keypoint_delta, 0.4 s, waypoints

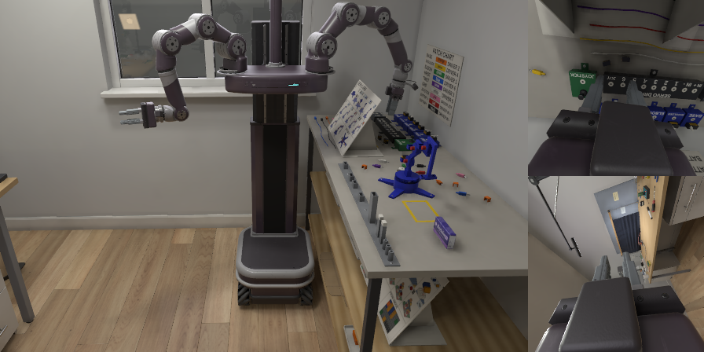R -553 473 1565, -94 0 -35, 3 100 -8, 26. L 612 570 1965, -15 99 1, 7 1 100, 44. Base. Camera 725, 0 42 91, 100 1 0

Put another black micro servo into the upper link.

R500501497499500499499500499 L500499496499501502499501502 B470497500
